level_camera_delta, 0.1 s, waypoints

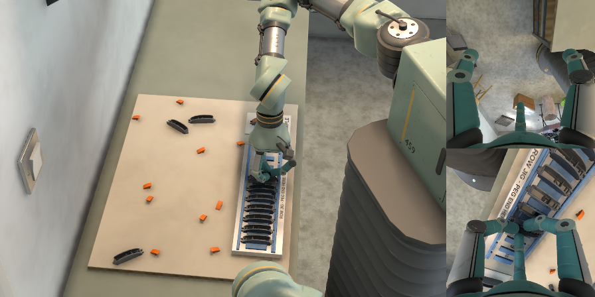R 97 1244 1139, 1 98 -19, -100 3 9, 12, tips 0 -12 130, 14 5 133, -14 5 133. L 49 1007 497, 0 100 0, -31 0 95, 142, tips 0 82 147, 71 -41 147, -71 -41 147. Base. Camera 2113, -1 71 70, 100 1 0

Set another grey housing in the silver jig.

R500505501503501500488t500500500i493499497m506500496 L500500499500500500500 B501500500
